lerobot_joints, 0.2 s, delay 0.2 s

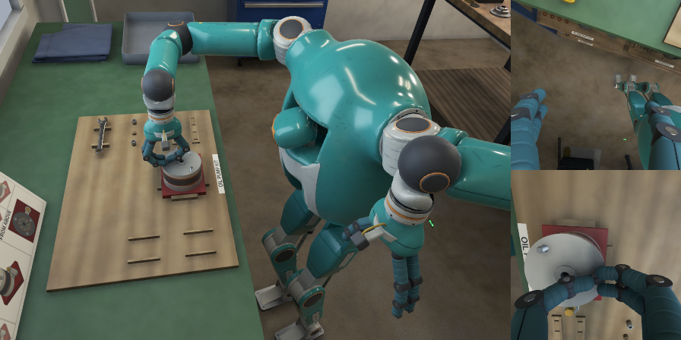R joints 78 55 -57 110 85 -97 78, 433 -152 89, 0 0 -100, 99 -14 0, 2, tips 0 -11 129, 12 8 131, -12 8 131. L joints 95 128 -61 134 -57 96 -59, 233 399 265, 1 0 -100, 0 -100 0, 126, tips 0 75 145, 12 -74 147, -12 -74 147. Torso joints 471. Base. Camera 602 619 822, -36 -62 -69, -90 43 7
{"right_j1.pos": 78.0, "right_j2.pos": 55.0, "right_j3.pos": -57.1, "right_j4.pos": 110.4, "right_j5.pos": 84.6, "right_j6.pos": -96.9, "right_j7.pos": 78.1, "right_grip.pos": 2, "right_thumb_x.pos": 0.0, "right_thumb_y.pos": -10.9, "right_thumb_z.pos": 129.1, "right_index_x.pos": 11.5, "right_index_y.pos": 7.9, "right_index_z.pos": 130.9, "right_middle_x.pos": -11.5, "right_middle_y.pos": 8.3, "right_middle_z.pos": 131.2, "left_j1.pos": 94.9, "left_j2.pos": 128.5, "left_j3.pos": -60.8, "left_j4.pos": 133.5, "left_j5.pos": -57.3, "left_j6.pos": 96.4, "left_j7.pos": -58.6, "left_grip.pos": 100, "left_thumb_x.pos": 0.0, "left_thumb_y.pos": 75.1, "left_thumb_z.pos": 145.4, "left_index_x.pos": 11.5, "left_index_y.pos": -74.0, "left_index_z.pos": 146.6, "left_middle_x.pos": -11.5, "left_middle_y.pos": -74.0, "left_middle_z.pos": 146.5, "t1.pos": 470.9, "forward.pos": 0.0, "left.pos": 0.0, "turn_left.pos": 0.0}

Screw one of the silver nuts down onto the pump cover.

{"right_j1.pos": 77.3, "right_j2.pos": 54.1, "right_j3.pos": -56.0, "right_j4.pos": 110.1, "right_j5.pos": 84.2, "right_j6.pos": -98.1, "right_j7.pos": 128.6, "right_grip.pos": 0, "right_thumb_x.pos": 0.0, "right_thumb_y.pos": -5.7, "right_thumb_z.pos": 125.8, "right_index_x.pos": 11.5, "right_index_y.pos": 2.7, "right_index_z.pos": 128.0, "right_middle_x.pos": -11.5, "right_middle_y.pos": 1.7, "right_middle_z.pos": 127.4, "left_j1.pos": 94.9, "left_j2.pos": 128.6, "left_j3.pos": -60.8, "left_j4.pos": 133.6, "left_j5.pos": -57.3, "left_j6.pos": 96.4, "left_j7.pos": -58.6, "left_grip.pos": 100, "left_thumb_x.pos": 0.0, "left_thumb_y.pos": 75.1, "left_thumb_z.pos": 145.4, "left_index_x.pos": 11.5, "left_index_y.pos": -74.0, "left_index_z.pos": 146.6, "left_middle_x.pos": -11.5, "left_middle_y.pos": -74.0, "left_middle_z.pos": 146.5, "t1.pos": 470.8, "forward.pos": -0.1, "left.pos": -0.1, "turn_left.pos": 0.0}
